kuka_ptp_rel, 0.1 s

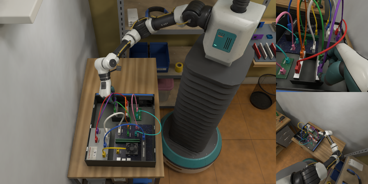R joints -3 57 89 92 -57 -19, 405 -419 111, -9 41 -91, 97 25 2, 9, tips 6 29 123, 17 61 125, 7 45 62, -10 43 56, -22 42 51. Torso joints 445. Base. Camera 978 82 1215, -51 -31 -81, -52 86 0

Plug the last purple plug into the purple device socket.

PTP_REL {A1 0.12, A2 -0.38, A3 -0.27, A4 -0.25, A5 -0.10, A6 -0.23}
GRIP(0.0)
SET_thumb({thumb_x 1.0, thumb_y 8.0, thumb_z -4.5})
SET_index({index_x 1.4, index_y -7.6, index_z -6.0})
